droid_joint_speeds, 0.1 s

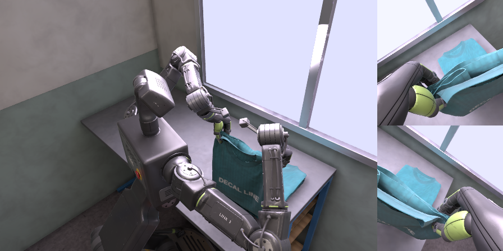R joints 74 80 -27 126 105 -99 37, 321 -295 341, -14 11 -98, 96 26 -11, 4, tips 16 37 124, 21 57 126, 5 57 125, -13 51 122, -27 53 109. L joints 131 0 -80 111 104 -97 131, 267 -98 341, -8 -16 -98, -96 -27 12, 5, tips 16 -38 123, 21 -58 125, 4 -58 125, -12 -55 122, -28 -56 110. Torso joints 379. Base. Camera -224 -801 1061, 36 72 -60, 87 -50 -7

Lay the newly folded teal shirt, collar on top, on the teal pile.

[0.00, -0.08, -0.03, -0.03, -0.08, -0.01, 0.01, 1.00, 0.000, 0.000, 0.000, 0.000, 0.000, 0.000, 0.000, 0.000, 0.000, 0.000, 0.000, 0.000, 0.000, 0.000, 0.000, -0.03, 0.02, -0.03, -0.02, -0.04, 0.01, -0.05, 1.00, 0.000, 0.000, 0.000, 0.000, 0.000, 0.000, 0.000, 0.000, 0.000, 0.000, 0.000, 0.000, 0.000, 0.000, 0.000, 0.000, 0.000, 0.000, 0.00]
